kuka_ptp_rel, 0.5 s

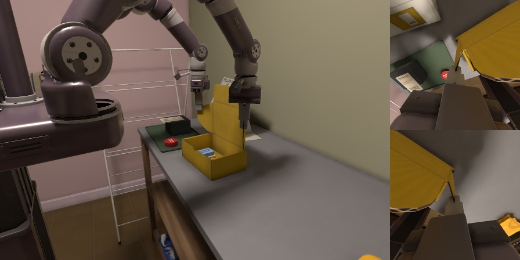R joints -5 36 25 77 0 42 -35, 516 -148 1045, 0 0 -100, 65 -76 0, 2. L joints -7 39 21 78 0 43 -35, 522 138 1044, 0 1 -100, -67 -74 0, 2. Torso joints 847. Base. Camera 25 -677 1272, 47 82 -33, 86 -51 -3

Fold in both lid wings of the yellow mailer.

R: PTP_REL {A1 -2.20, A2 -2.80, A3 1.96, A4 3.53, A5 0.77, A6 -3.52, A7 21.68}
R: GRIP(4.4)
L: PTP_REL {A1 -2.08, A2 -2.60, A3 1.85, A4 3.30, A5 1.16, A6 -3.16, A7 21.75}
L: GRIP(4.4)
